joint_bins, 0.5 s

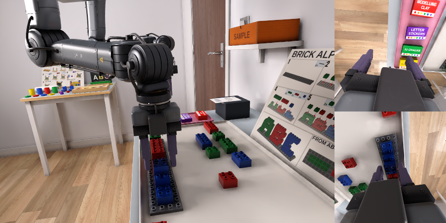R joints -11 -8 29 101 24 -86 30, 292 -413 833, 0 0 -100, -99 -12 0, 44. L joints -15 6 -21 110 3 -94 19, 320 140 881, 0 0 -100, 0 -100 0, 94. Torso joints 587. Base. Camera 323 -821 1062, -2 96 -28, 100 0 -7

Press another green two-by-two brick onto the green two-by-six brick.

124 151 89 151 139 98 159 120 128 128 128 128 128 128 128 255 128 128 128 128
